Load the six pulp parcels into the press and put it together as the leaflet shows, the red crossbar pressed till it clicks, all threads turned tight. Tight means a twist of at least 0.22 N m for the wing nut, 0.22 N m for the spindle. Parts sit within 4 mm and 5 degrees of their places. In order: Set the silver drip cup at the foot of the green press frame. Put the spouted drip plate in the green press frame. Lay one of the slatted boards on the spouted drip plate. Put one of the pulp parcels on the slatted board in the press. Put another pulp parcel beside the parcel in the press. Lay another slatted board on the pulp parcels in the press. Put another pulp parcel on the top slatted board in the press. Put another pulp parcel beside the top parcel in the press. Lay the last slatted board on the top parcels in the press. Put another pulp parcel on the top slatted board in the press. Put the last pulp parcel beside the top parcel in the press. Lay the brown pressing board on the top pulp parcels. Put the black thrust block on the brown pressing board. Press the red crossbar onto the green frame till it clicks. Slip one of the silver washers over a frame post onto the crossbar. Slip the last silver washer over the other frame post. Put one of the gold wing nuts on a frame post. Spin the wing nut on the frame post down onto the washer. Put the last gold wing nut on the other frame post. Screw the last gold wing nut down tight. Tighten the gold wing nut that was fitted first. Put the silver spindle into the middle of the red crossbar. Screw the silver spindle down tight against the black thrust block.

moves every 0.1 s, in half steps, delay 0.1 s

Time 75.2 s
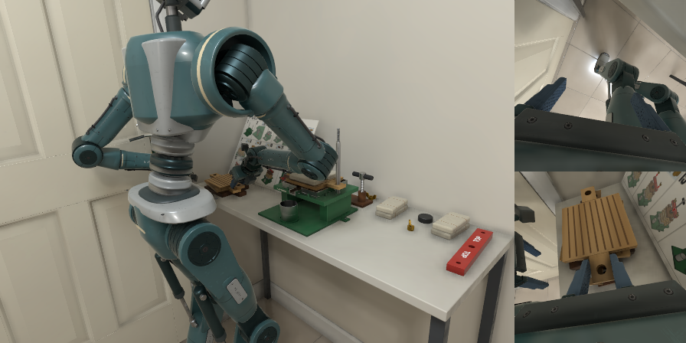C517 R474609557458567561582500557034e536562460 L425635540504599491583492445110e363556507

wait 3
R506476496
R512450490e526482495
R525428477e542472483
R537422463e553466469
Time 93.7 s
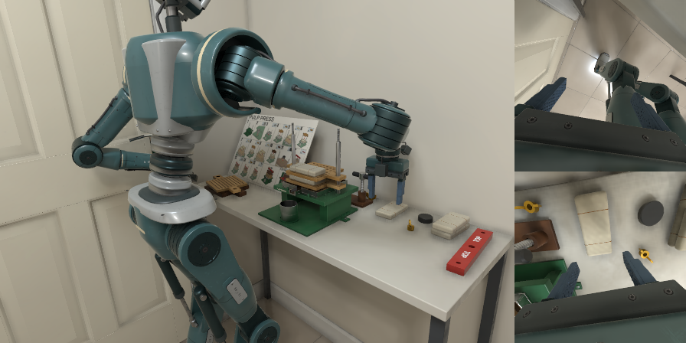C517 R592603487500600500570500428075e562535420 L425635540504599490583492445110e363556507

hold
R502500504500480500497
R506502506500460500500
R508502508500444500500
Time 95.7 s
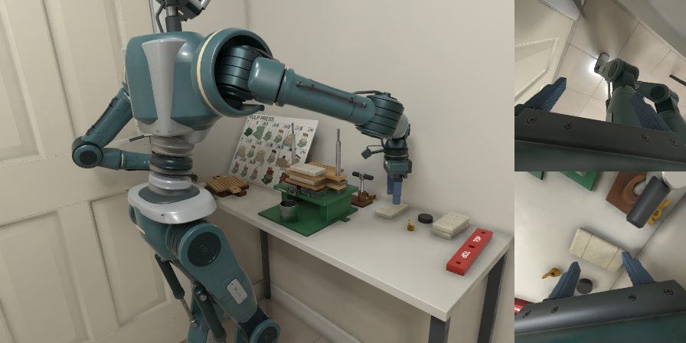C517 R601606496500600500511500599072e564531433 L425635540504599491583492445110e363556507

R512502508500426500500
R512502510500426500500
R510506510500428500500
R508520506500444500500
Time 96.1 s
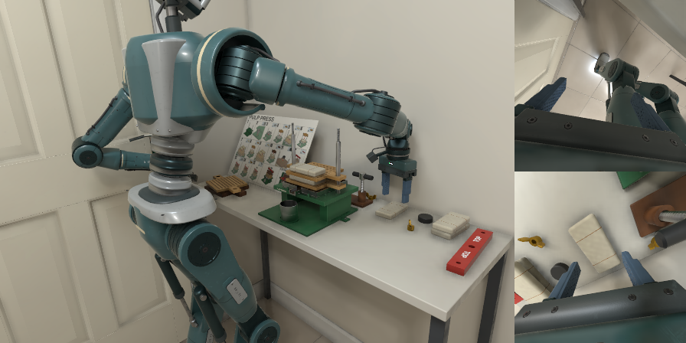C517 R604607498500600500451500587072e564531438 L425635540504599491583492445110e363556507

R506536504500464500500
R504544502500480500500
R500540500500494500497
R500524498
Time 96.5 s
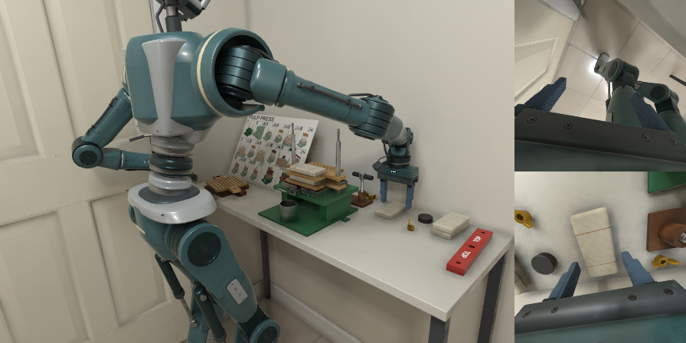C517 R605615499500600500436500577071e562534442 L425635540504599490583492445110e363556507

R500508500
R500500500500500500497
hold
R500500500500500500497
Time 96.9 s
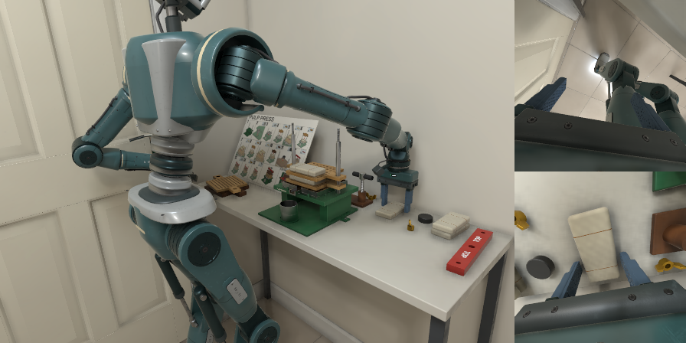C517 R605616499500600500436500577066e562535443 L425635540504599491583492445110e363556507

hold
R500500500500500500497
hold
R500500500500500500497
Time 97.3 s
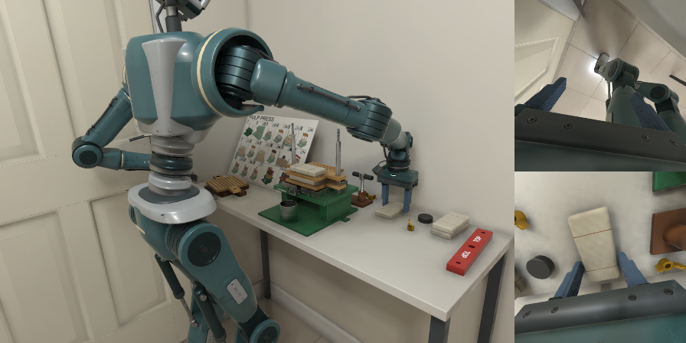C517 R605616499500600500436500577060e562535443 L425635540504599491583492445110e363556507

hold
R500500500500500500497
hold
R500500500500500500497
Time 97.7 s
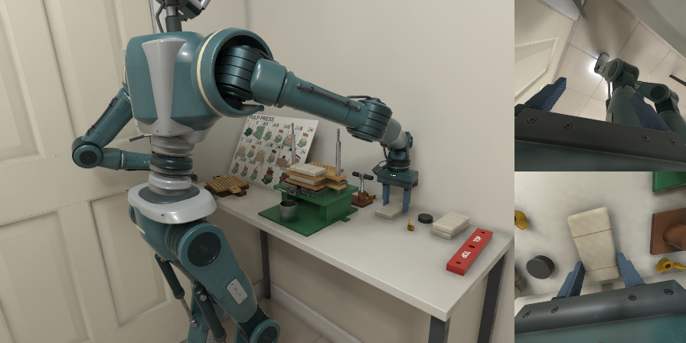C517 R605616499500600500436500577054e562535443 L425635540504599491583492445110e363556507

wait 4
R496472498500504500500
R490444496500510500500
R474424489500524500500
R457416481500542500500
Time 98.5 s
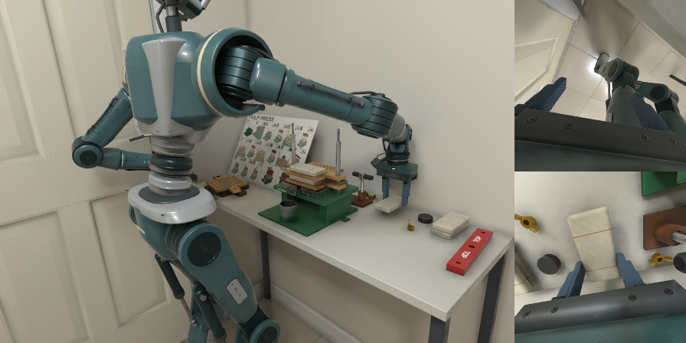C517 R602606498500600500443500582054e565530436 L425635540504599490583492445110e363556507

R443410478500556500500
R436412484500562500500
R432414496500568500500
R430418510500570500500
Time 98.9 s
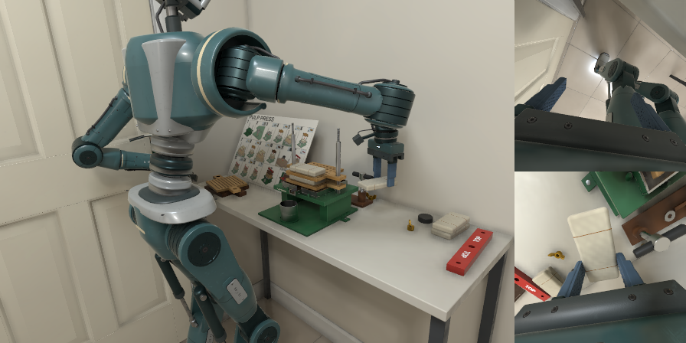C517 R591590494501600500478500598054e566525425 L425635540504599490583492445110e363556507

R429428534500570502500
R430442556500570502500
R428458570500570500500
R422472570500568500500
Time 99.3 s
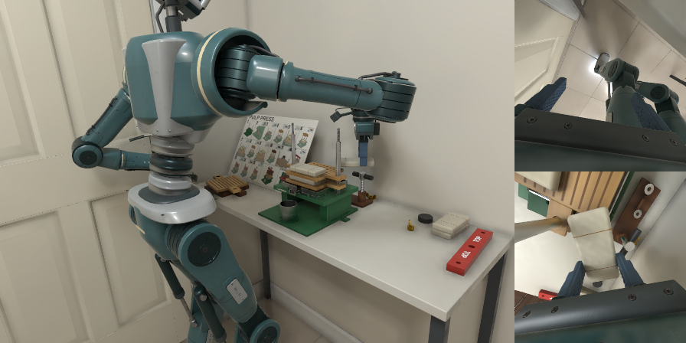C517 R576575502500600500529500596054e567522426 L425635540504599491583492445110e363556507

R410482551500566500500
R403488527500564500500
R418494508502552500500
R440498498502536500500
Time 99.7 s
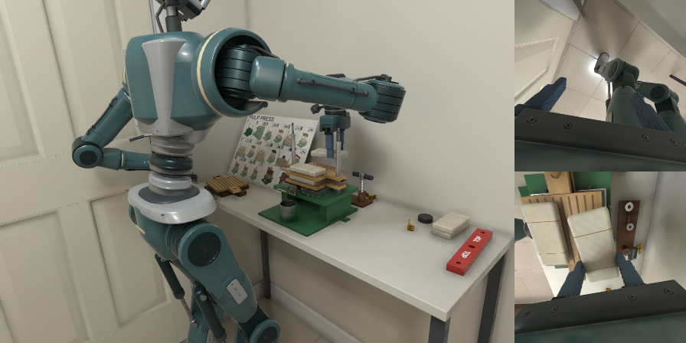C517 R556572511500600500570500572054e567524437 L425635540504599490583492445110e363556507

R468500495500518502500
R490500498500506502500
hold
hold
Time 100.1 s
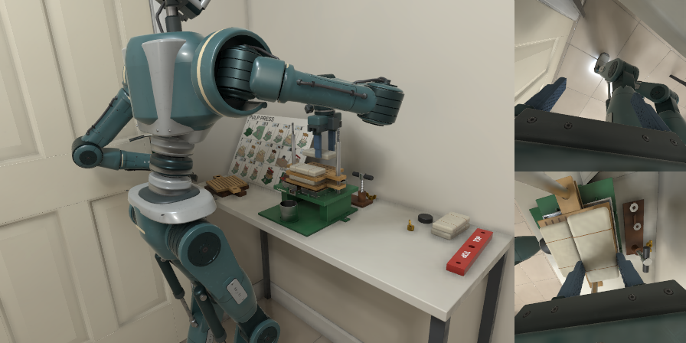C517 R551572511500600500578500563054e566525438 L425635540504599490583492445110e363556507

R502514496498500502500
R504528494498500504500
R504532496
R502528498
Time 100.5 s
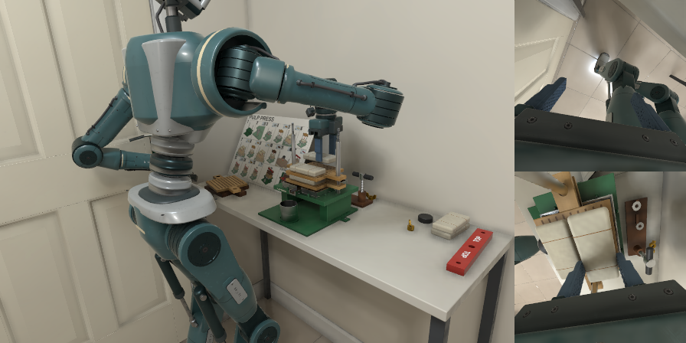C517 R551575510498600499578502563054e566526437 L425635540504599490583492445110e363556507

R500528498
R500524500500500500504
R500514500
hold
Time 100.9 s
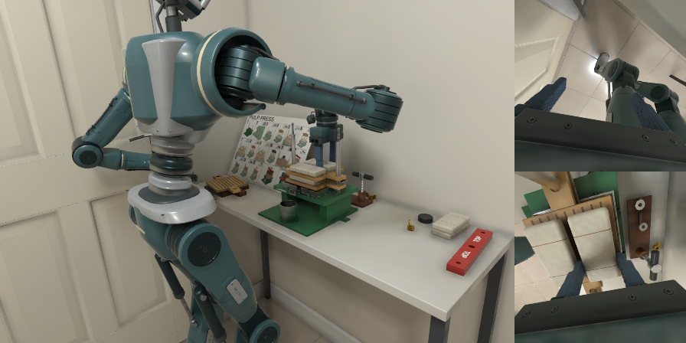C517 R551581510498600499578502563058e565529437 L425635540504599491583492445110e363556507

R500502500
hold
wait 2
R498472500502500502500
R490446500504500504497
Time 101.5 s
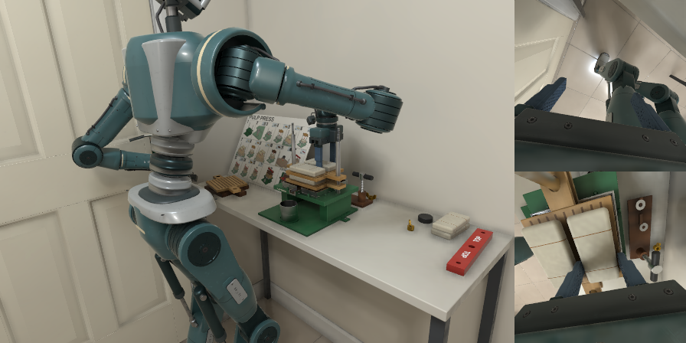C517 R551581510498600499578502563058e565529437 L425635540504599490583492445110e363556507

R456442497512504508500
R420456496520506515500
R398474499525508519500
R390490509527508521500
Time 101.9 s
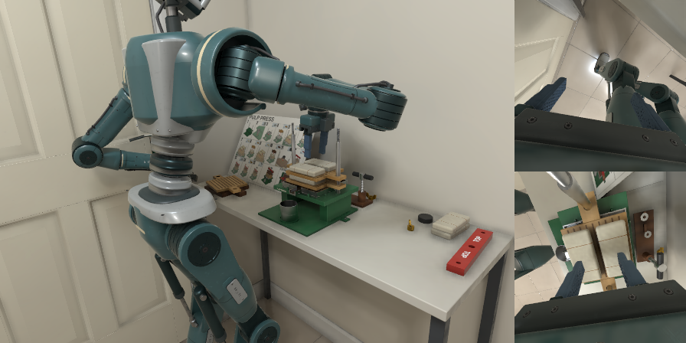C517 R540570509491599511580501560058e566527433 L425635540504599490583492445110e363556507

R389506523527508521500
R391516535527508519497
R399524545526506517500
R404532553524506517500
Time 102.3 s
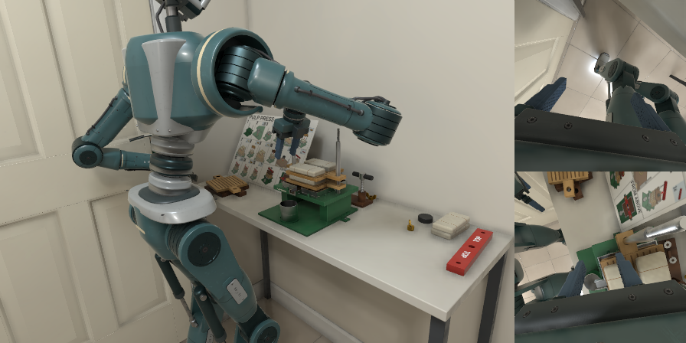C517 R514573516477592533583501555052e562538434 L425635540504599491583492445110e363556507

R410538559522506515500
R416542562522506513500
R422544566520506511500
R426548568518506511500
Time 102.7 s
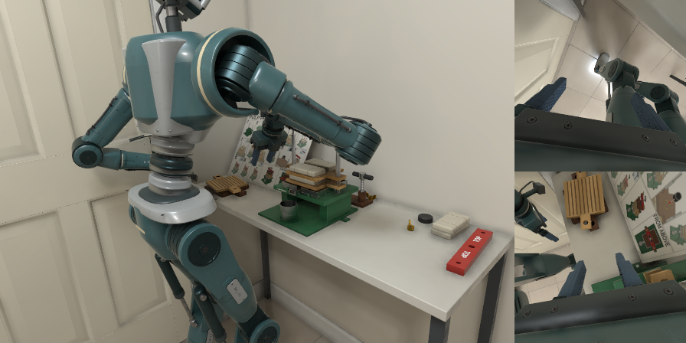C517 R497580528471584546585501552052e556547441 L425635540504599491583492444110e363556507

R428550568518504509500
R430550568520504509500
R430548568520506509500
R432546564518506509500e439540532
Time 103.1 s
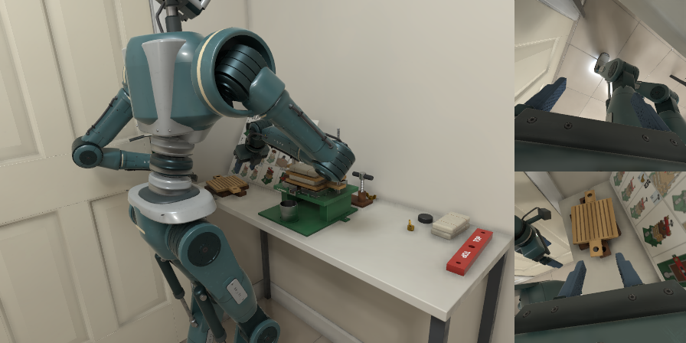C517 R480592545467573560588500548052e540562451 L425635540504599491583492444110e363556507

R444538552514504506500e449528527
R463528537510502504500
R481516519
hold
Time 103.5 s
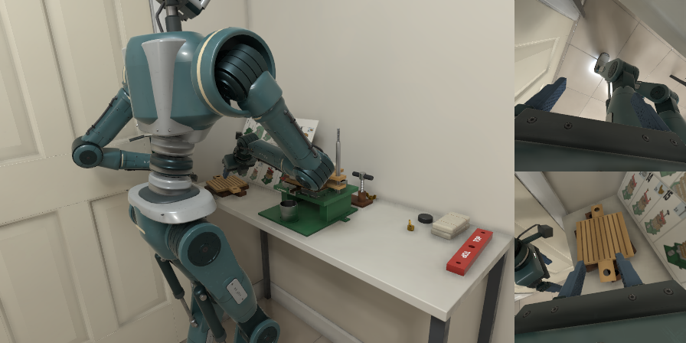C517 R471597553465567565588500547052e532566455 L425635540504599491583492445110e363556507

hold
hold
R500500500
R500504500500500500494
R502524504500502500500
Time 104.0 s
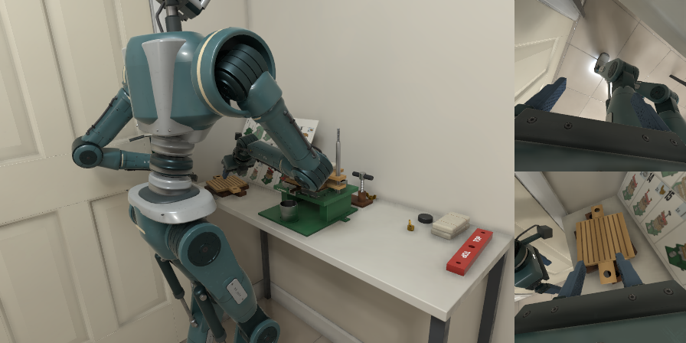C517 R471598553465567566588500547051e531567455 L425635540504599491583492445110e363556507

R504544506500504500500
R502548506
R502544504502502500500
R502538502
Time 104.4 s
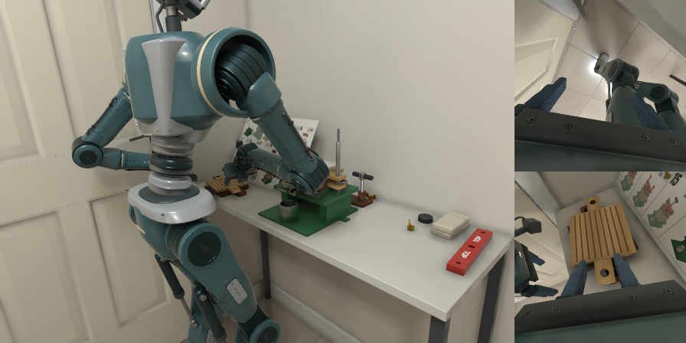C517 R471607555467567567589500545046e528569454 L425635540504599491583492445110e363556507

R502532500
R500520500
hold
hold
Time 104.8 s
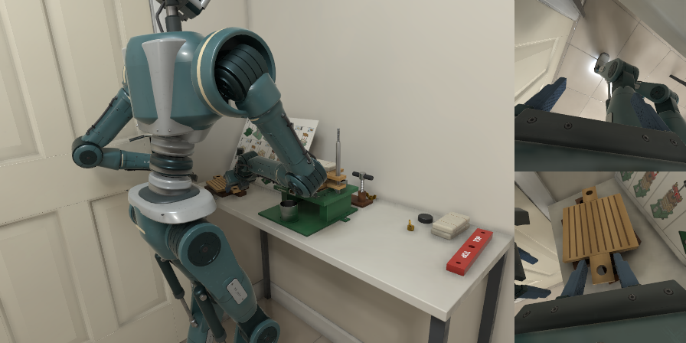C517 R471612555467567567589500545046e527570453 L425635540504599490583492445110e363556507

R502500500498500500460
R502500500500500500460
R500498500500500500460
R500500500500500500463
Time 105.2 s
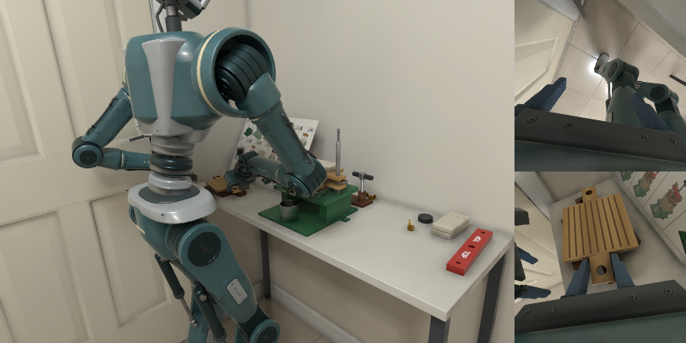C517 R472612555467567567589500545034e527570453 L425635540504599490583492445110e363556507

R500500500
hold
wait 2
R504474496
R512448488
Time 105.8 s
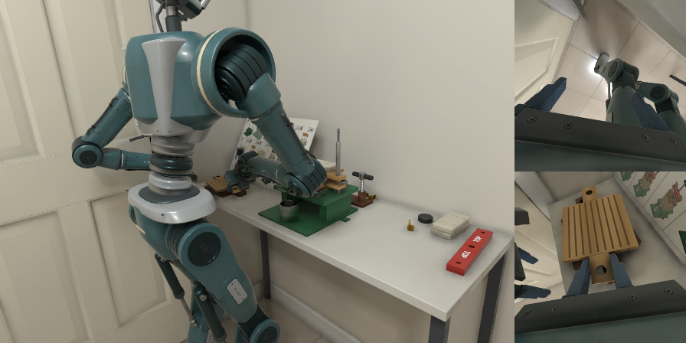C517 R472612554467567566589500545034e527570453 L425635540504599490583492445110e363556507

R527426477500498500500
R539420463500496500500e559468476
R545416455502496500500e567462470
R547416453502496502500e563458466
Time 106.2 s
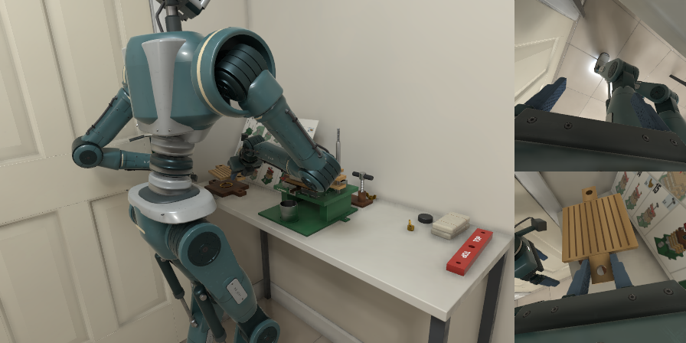C517 R478596548466567566589500546034e535566450 L425635540504599490583492445110e363556507

R547416453500494502500e559456466
R549416453500494500500e557452464
R549416453500496500500
R549416455500496502500
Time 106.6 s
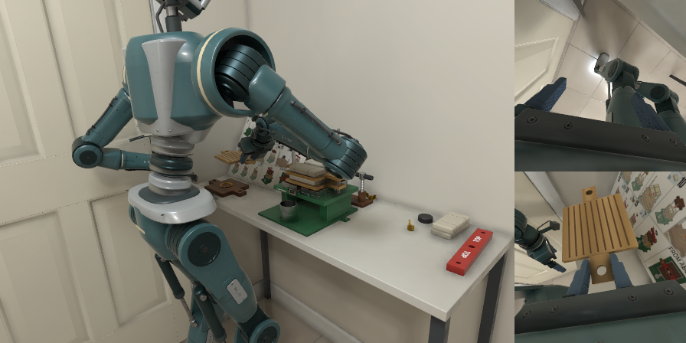C517 R488578538464567564587500550034e548556443 L425635540504599490583492445110e363556507

R549414453500494502500
R547416453500494500500
R547416455502496500500
R549416453502496500500
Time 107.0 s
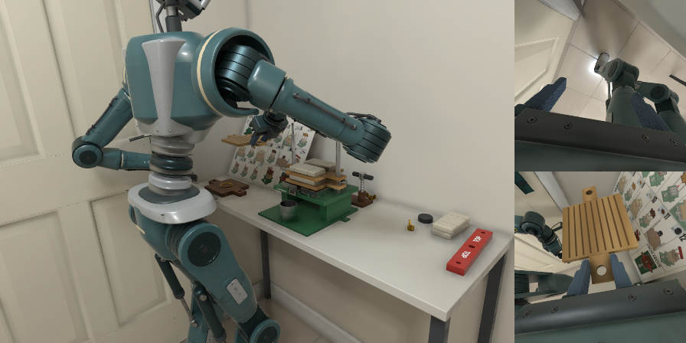C517 R498560527461567563585500553034e558544434 L425635540504599490583492445110e363556507

R553420451500496502500
R557426450500494502500
R564436444
R568448438502496500500
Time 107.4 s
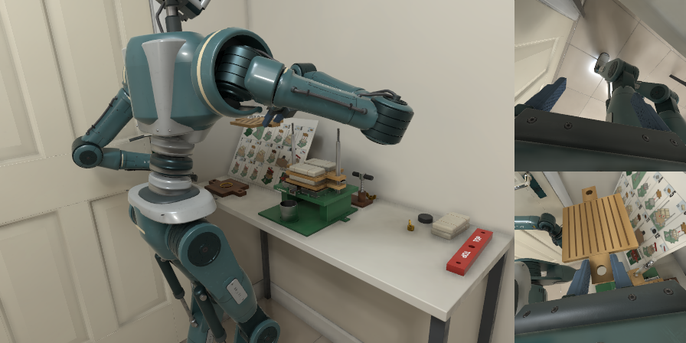C517 R510543516458567561583500556034e564531421 L425635540504599490583492445110e363556507

R574464434502494500500
R580480430500494502500
R582496428500496502500
R580508428500496502500
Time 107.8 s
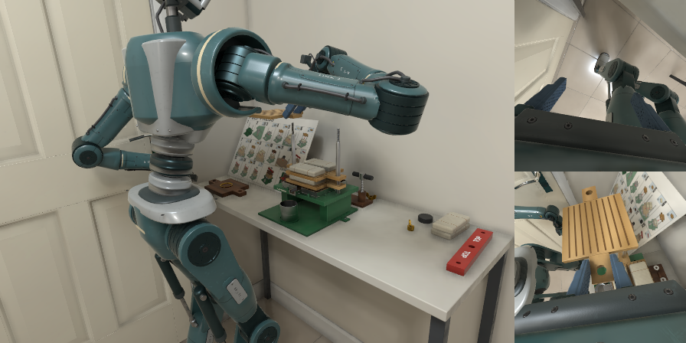C517 R525537501456567560580500560034e560522400 L425635540504599490583492445110e363556507

R578512430500496500500
R576514434500496500500
R562512446
R545508461500498500500
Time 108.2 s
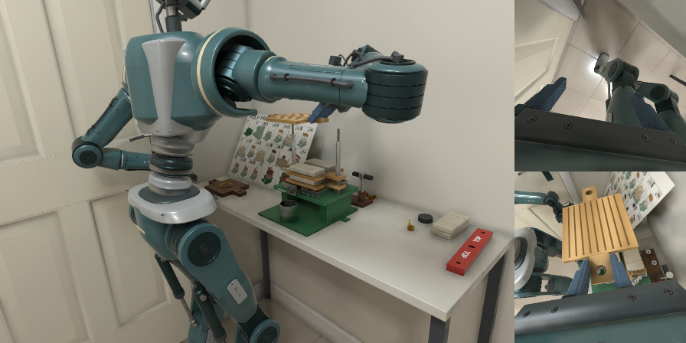C517 R543540486454567558578500562034e550512381 L425635540504599491583492445110e363556507

R523504481
R508502494
hold
hold
R511500518502500500500
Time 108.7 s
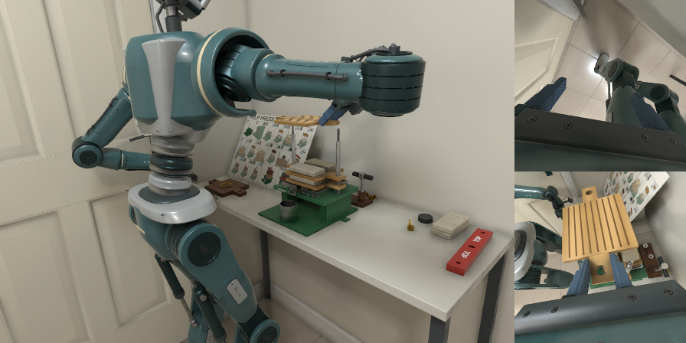C517 R546540483454567557578500563034e549511380 L425635540504599490583492445110e363556507

R525502535e525528535
R533502543502498502500e531530545
R533502543e529530547
R525508533504500500500
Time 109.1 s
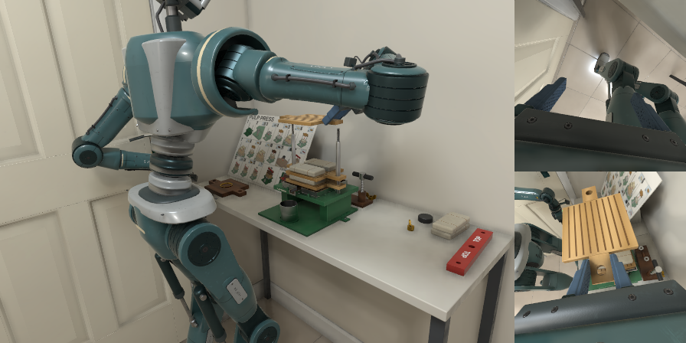C517 R551540490452566558577500564034e555517389 L425635540504599491583492445110e363556507

R517514523
R508524510
R502530504500500500500
R500532500
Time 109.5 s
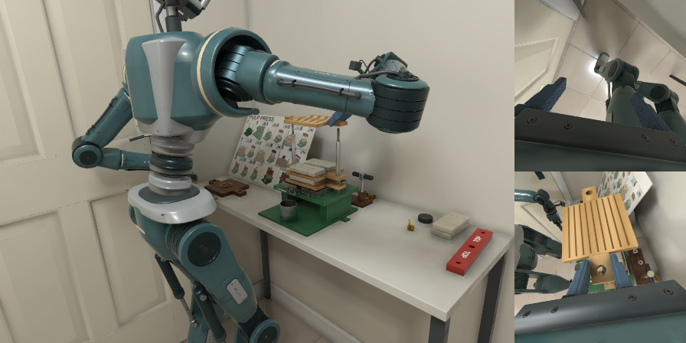C517 R554544494453566559577499563034e557520392 L425635540504599491583492445110e363556507

R498532498
R498522498
R500506500
hold
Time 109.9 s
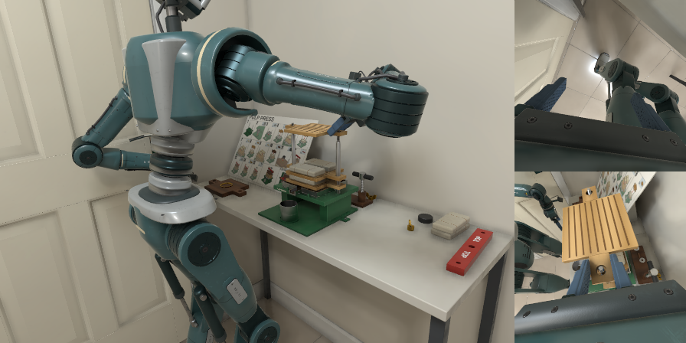C517 R554550494453566559577499563034e556521391 L425635540504599490583492445110e363556507

hold
R500514500
R502530502500500502500
R500538502
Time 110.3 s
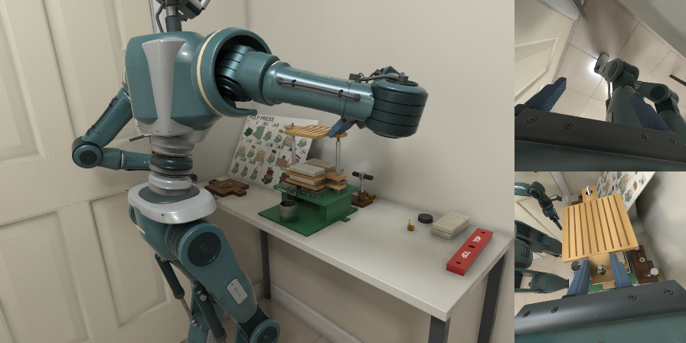C517 R554552494453566558577499564034e556521391 L425635540504599491583492445110e363556507

R500540502
R498554502
R498566500
R498568500
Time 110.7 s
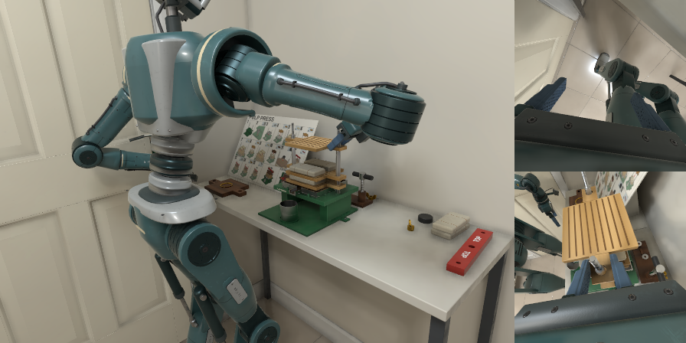C517 R554565495452566558577500563034e555526392 L425635540504599491583492444110e363556507

R498562500
R498550500
R500536500
R500518500
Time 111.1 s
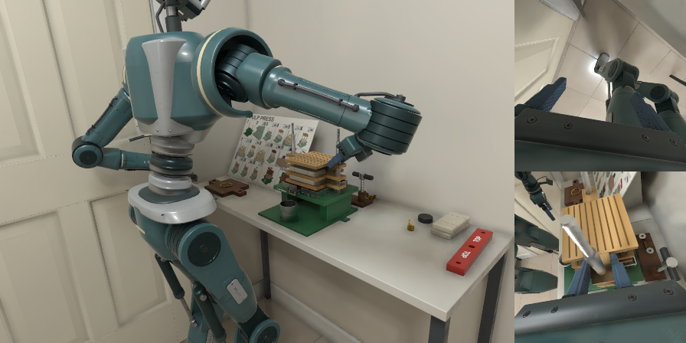C517 R554575495453566558577500563034e554529393 L425635540504599491583492444110e363556507

hold
hold
R500500500500500500513
hold
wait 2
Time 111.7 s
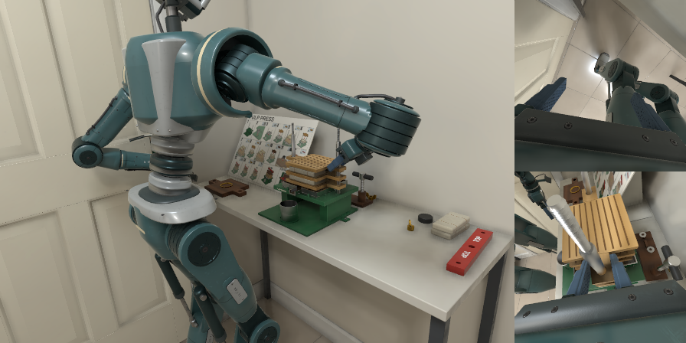C517 R554576495453566558577499563034e554530393 L425635540504599491583492445110e363556507

hold
hold
R500496498
R510482486
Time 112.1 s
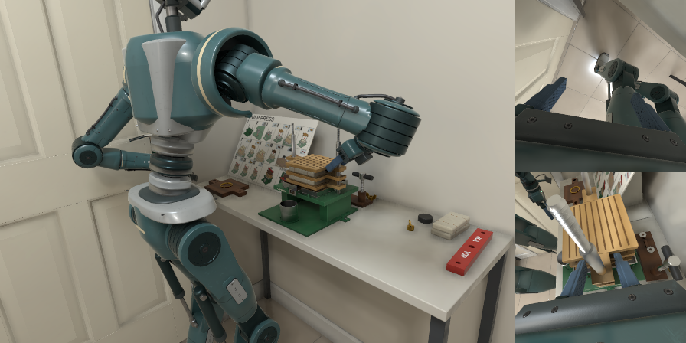C517 R554576495453566558577499563047e554530393 L425635540504599491583492445110e363556507

R523464473500500500528
R531444459498506498500
R533436453494516496500
R531452459486530492500
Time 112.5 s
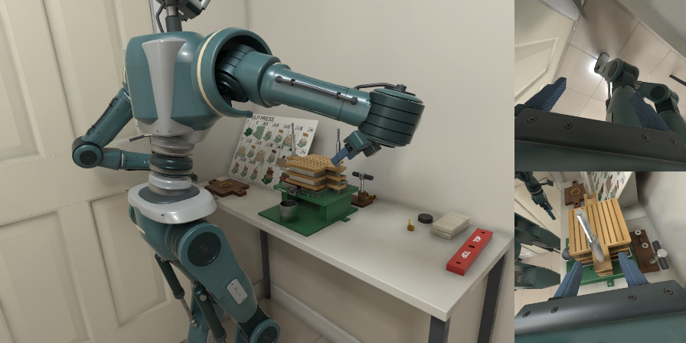C517 R559567488455567559580499561066e553525389 L425635540504599490583492445110e363556507

R531482471480542489500
R545510475476548489500
R559528472476548491500
R565538468476548493500
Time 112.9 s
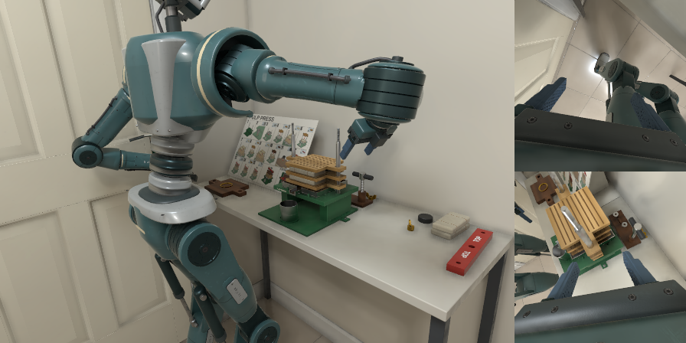C517 R570566480482580558596500529075e549513380 L425635540504599490583492445110e363556507

R569544466474550493500
R571546466472550497500
R573546466472550499500
R573548464474550501500
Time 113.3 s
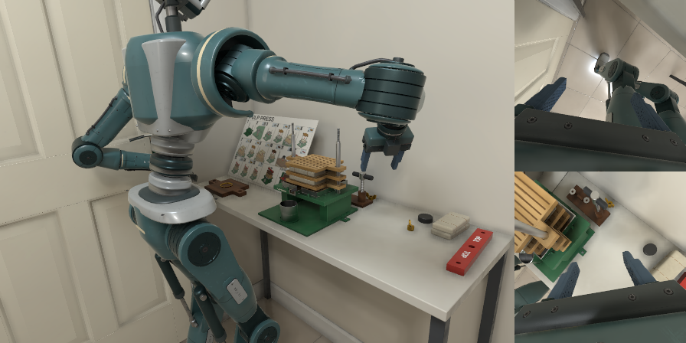C517 R583574474501589546600500497075e550515381 L425635540504599491583492445110e363556507

R571548464474548503500
R569548464474548507500
R569546464476550509500
R569546462476550509500
